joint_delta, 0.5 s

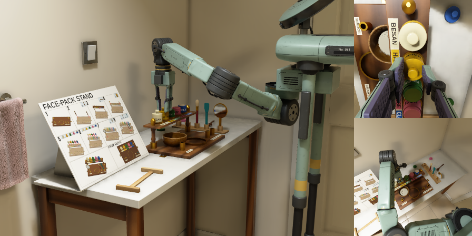R joints -73 111 72 95 66 105 61, 671 163 966, 0 -1 -100, 100 -1 0, 29. Torso joints 544. Base. Camera -208 1742 1324, 45 -87 -22, -89 -46 0

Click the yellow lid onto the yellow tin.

R518518491472487517499505 B500500500
